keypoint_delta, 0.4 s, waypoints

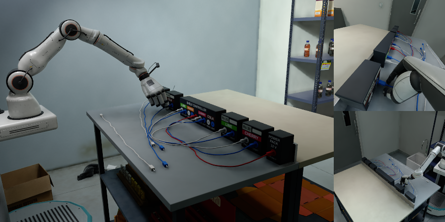R -28 454 1657, 34 92 18, 37 4 -93, 5, tips 21 48 176, 22 85 178, 9 62 105, -14 58 92, -31 56 83. Base. Camera 492, -1 28 96, 100 4 0

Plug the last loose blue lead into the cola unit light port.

R500500500502500497498500505t500504500i500495500m500500501r500499502l501499501 B500500500
